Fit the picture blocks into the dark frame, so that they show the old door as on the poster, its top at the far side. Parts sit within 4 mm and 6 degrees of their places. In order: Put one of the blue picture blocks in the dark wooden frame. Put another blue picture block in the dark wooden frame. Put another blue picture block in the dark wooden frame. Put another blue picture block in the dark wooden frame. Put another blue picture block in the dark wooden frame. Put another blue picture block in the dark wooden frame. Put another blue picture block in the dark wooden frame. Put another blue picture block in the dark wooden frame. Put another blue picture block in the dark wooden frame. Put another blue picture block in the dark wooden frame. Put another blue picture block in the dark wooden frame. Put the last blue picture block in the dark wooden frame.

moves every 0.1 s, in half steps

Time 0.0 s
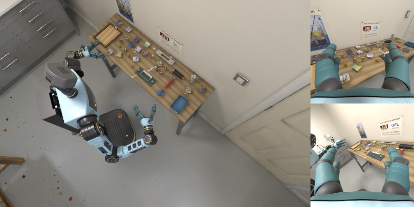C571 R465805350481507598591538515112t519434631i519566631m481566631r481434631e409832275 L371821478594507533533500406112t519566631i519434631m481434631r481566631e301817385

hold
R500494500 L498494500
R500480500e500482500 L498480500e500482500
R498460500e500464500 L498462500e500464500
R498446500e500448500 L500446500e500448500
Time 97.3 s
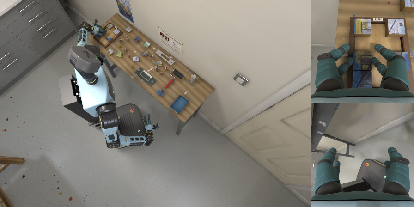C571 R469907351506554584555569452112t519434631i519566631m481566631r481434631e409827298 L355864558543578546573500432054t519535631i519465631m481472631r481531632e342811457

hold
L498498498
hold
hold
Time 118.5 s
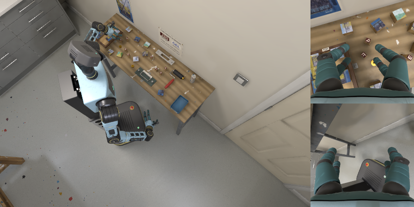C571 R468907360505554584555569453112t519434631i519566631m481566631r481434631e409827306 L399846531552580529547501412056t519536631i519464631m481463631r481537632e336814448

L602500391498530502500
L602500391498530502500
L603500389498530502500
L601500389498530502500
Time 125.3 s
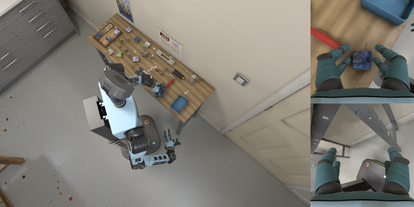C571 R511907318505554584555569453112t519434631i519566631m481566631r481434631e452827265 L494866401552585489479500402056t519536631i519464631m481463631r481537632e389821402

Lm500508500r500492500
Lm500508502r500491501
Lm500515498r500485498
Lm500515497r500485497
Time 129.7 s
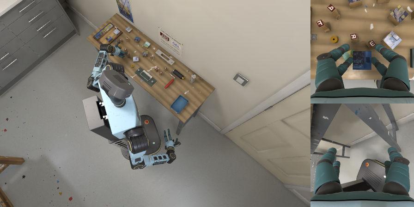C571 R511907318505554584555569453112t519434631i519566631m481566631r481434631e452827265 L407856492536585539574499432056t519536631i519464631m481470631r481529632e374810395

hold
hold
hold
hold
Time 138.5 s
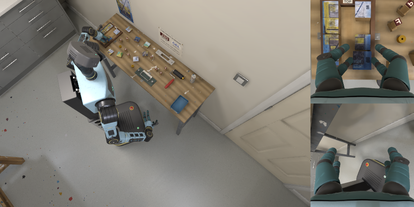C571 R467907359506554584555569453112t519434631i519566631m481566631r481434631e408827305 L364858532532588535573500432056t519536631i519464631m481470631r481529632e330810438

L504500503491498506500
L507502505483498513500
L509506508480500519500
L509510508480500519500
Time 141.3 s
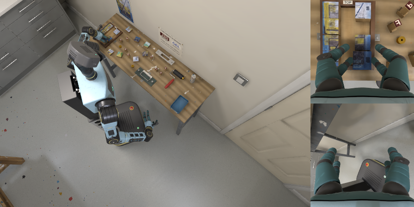C571 R467907359506554584555569453112t519434631i519566631m481566631r481434631e408827305 L365858533533588535574499432056t519536631i519464631m481470631r481529632e331811439

L500508498
L500512498
L502514498
L502512500
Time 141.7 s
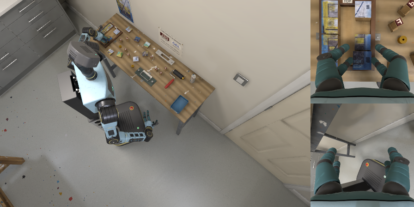C571 R467907359506554584555569453112t519434631i519566631m481566631r481434631e408827305 L365860533533587536573500432056t519536631i519464631m481470631r481529632e331811438

L502512500
L500512500
L500514500
L500518498
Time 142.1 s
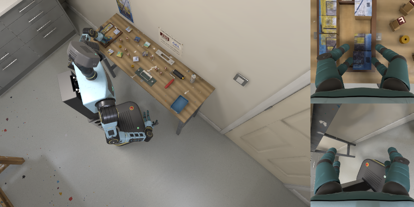C571 R467907359506554584555569452112t519434631i519566631m481566631r481434631e408827305 L365862533533587536574500432056t519536631i519464631m481470631r481529632e332812438

L500518498
L501516496
hold
L501504496
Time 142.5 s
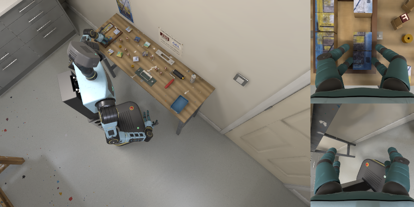C571 R467907359506554584555569452112t519434631i519566631m481566631r481434631e408827305 L365865532533587536574500432056t519536631i519464631m481470631r481529632e332812438

L501500494
hold
hold
hold
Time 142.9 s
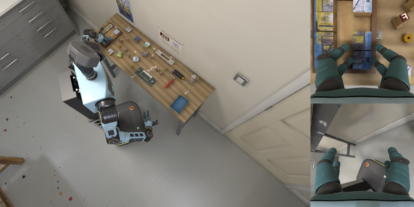C571 R467907359506554584555569452112t519434631i519566631m481566631r481434631e408827305 L365865532533587536574500432056t519536631i519464631m481470632r481529632e332812437

hold
hold
hold
hold
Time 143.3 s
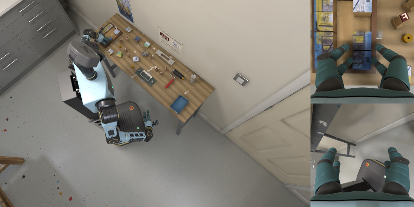C571 R467907359506554584555569452112t519434631i519566631m481566631r481434631e408827305 L365865532533587536573500432056t519536631i519464631m481470632r481529632e332812437

Lm500508499r500493499
L500496498m500499500r500499500
Lt500502500i500498500m500498500r500502500
L500492498t500505500i500495500m500496500r500504500
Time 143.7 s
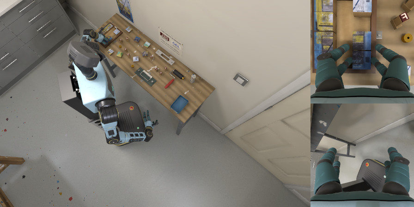C571 R467907359506554584555569452112t519434631i519566631m481566631r481434631e408827305 L365865532533587536574500432057t519537631i519464631m481468632r481530632e332812437

L500488498t500511500i500489500m500486499r500517499
L500478498t500521500i500478500m500474499r500528499
L502456500t500522500i500476500m500472499r500530499
L510434500502504500500i500483499r500521499
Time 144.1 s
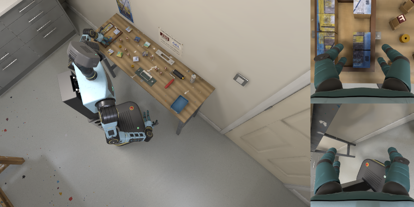C571 R467907359506554584555569453112t519434631i519566631m481566631r481434631e408827305 L365862532533587536574500432094t519556632i519445632m481447632r481553632e332812437

L532424502502514498500
L557426501503526496500m500496500
L579446501503538496500i500499500
L593464504505544495500e498490551
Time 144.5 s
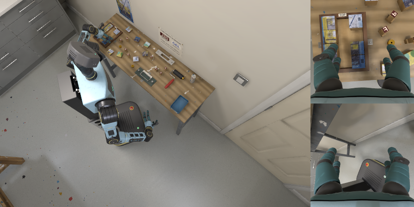C571 R467907359506554584555569453112t519434631i519566631m481566631r481434631e408827305 L372850532538587533566500425110t519563631i519437631m481437631r481563631e330810441

L599482503503548494500e504494556
L599492503503550494500
L600496501503550494500
L597498502503548493500
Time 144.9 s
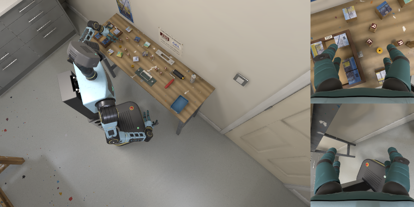C571 R467907359506554584555569453112t519434631i519566631m481566631r481434631e408827305 L387848533547585523544500410110t519563631i519437631m481437631r481563631e331809450

L597498502503548493500
L597498502502548492500
L598496500502550492500
L598498500502550492500
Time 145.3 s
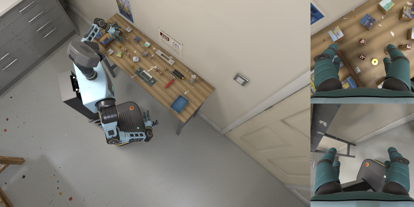C571 R467907359506554584555569452112t519434631i519566631m481566631r481434631e408827305 L403848533555583511519500402110t519563631i519437631m481437631r481563631e335809461

L598498500502548492500
L597498502499548494500
L597496502499548494500
L597498502499548494500
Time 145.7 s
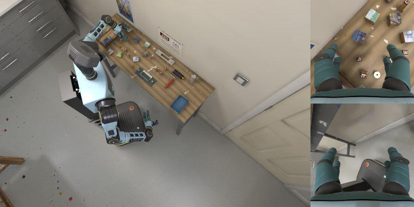C571 R467907359506554584555569452112t519434631i519566631m481566631r481434631e408827305 L419848533559581495492500400110t519563631i519437631m481437631r481563631e343808472

L597500502500548492500
L593504504500548492500
L583516504499542494500
L567524503499534496500
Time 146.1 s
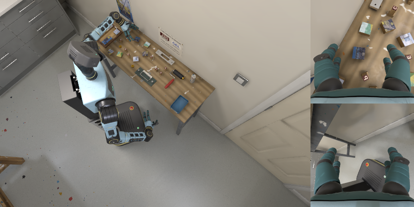C571 R467907359506554584555569452112t519434631i519566631m481566631r481434631e408827305 L434849533558578479467500406110t519563631i519437631m481437631r481563631e355806484

L543522500501522496500
hold
hold
L500500498
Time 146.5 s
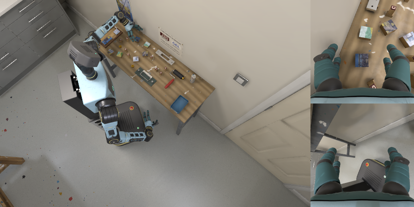C571 R468907359505554584555569452112t519434631i519566631m481566631r481434631e408827305 L439852534557578473458500409110t519563631i519437631m481437631r481563631e362805487

hold
hold
hold
hold
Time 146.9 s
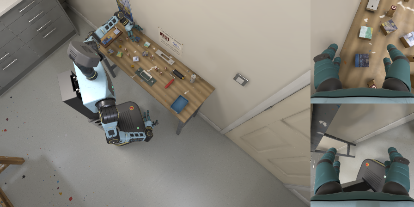C571 R467907359506554584555569452112t519434631i519566631m481566631r481434631e408827305 L439852534557578474458500409110t519563631i519437631m481437631r481563631e362805487

hold
hold
hold
L497496495
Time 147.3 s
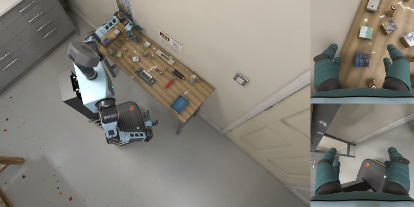C571 R467907359506554584555569452112t519434631i519566631m481566631r481434631e408827305 L439852534557578474458500409110t519563631i519437631m481437631r481563631e362805487

hold
hold
hold
hold
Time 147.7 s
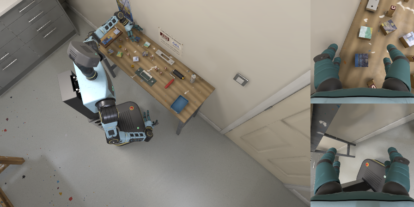C571 R467907359506554584555569452112t519434631i519566631m481566631r481434631e408827305 L439852534557578474458500409110t519563631i519437631m481437631r481563631e361805487

L500522498t500488500i500512500m500511500r500488500
L500546498500498500500
L500566498t500489500i500511500m500511500r500489500
L500568500500498502500t500489499i500510499m500510499r500490499
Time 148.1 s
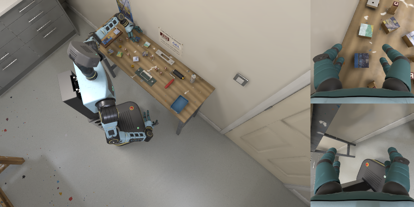C571 R467907359506554584555569452112t519434631i519566631m481566631r481434631e408827305 L439858534558577474458500409088t519552631i519448631m481447632r481552631e363807486

L500556498t500489500i500511500m500510500r500489500
L498540498t500488500i500511500m500511500r500489500
L498522498t500495500i500511500m500511500r500489500
Lt500495500i500504500m500504500r500495500
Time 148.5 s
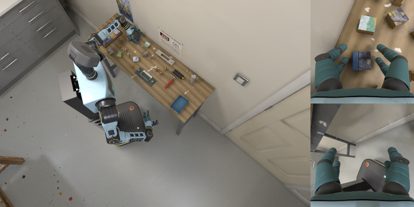C571 R467907359505554584555569452112t519434631i519566631m481566631r481434631e408827305 L439865534557578474459500409064t519539631i519459631m481458631r481541631e366808485

Li500504500m500504500r500496500
Li500503500m500503500r500497500
Lt500493499i500512499m500511499r500489499
Lt500498500i500503500m500503500r500497500
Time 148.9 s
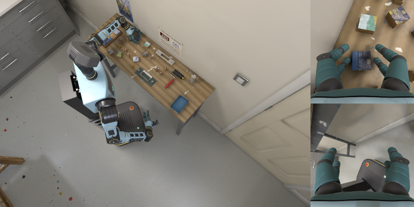C571 R467907359506554584555569452112t519434631i519566631m481566631r481434631e408827305 L439866534557578474459500409055t519536631i519464631m481463631r481536631e366808485

Lm500512500r500489500
Li500497500m500509501r500490500
Lm500515497r500485497
Lm500515497r500485497
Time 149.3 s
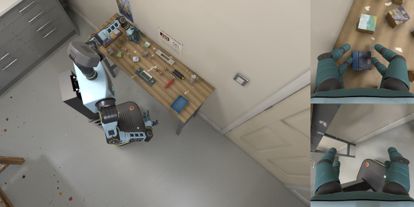C571 R467907359506554584555569452112t519434631i519566631m481566631r481434631e408827305 L439866534557578474459500409053t519535631i519465631m481469632r481529632e366808485

hold
hold
hold
hold
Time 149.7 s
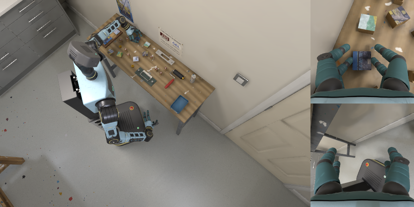C571 R467907359505554584555569452112t519434631i519566631m481566631r481434631e408827305 L439866534557578474459500409054t519535631i519465631m481470632r481529631e366808485

hold
hold
L498472498
L496444499500498500500
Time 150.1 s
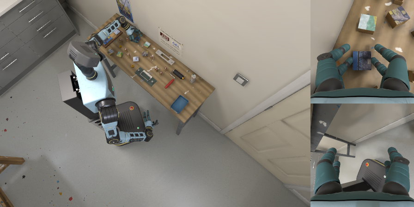C571 R467907359505554584555569452112t519434631i519566631m481566631r481434631e408827305 L439865534557578474459500409054t519535631i519465631m481470632r481529631e366808485

L490414500500490500500
L480402500500480500500
L467414500500468498500e428490482
L457434500500458498500e427498468
